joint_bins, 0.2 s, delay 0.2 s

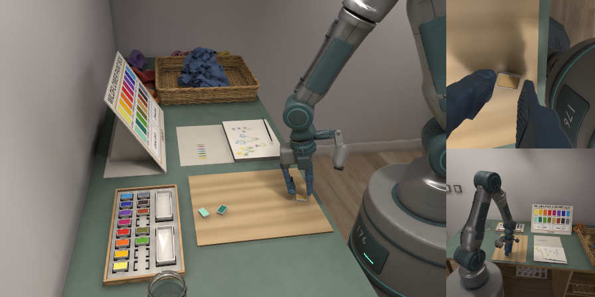R joints 27 22 137 -2 34 -96, 295 -142 47, -22 9 -97, -92 32 24, 30. Torso joints 161. Base. Camera 680 553 671, -16 -82 -55, -98 17 4

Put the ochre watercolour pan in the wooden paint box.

128 128 128 128 128 128 85 128 128 128 128
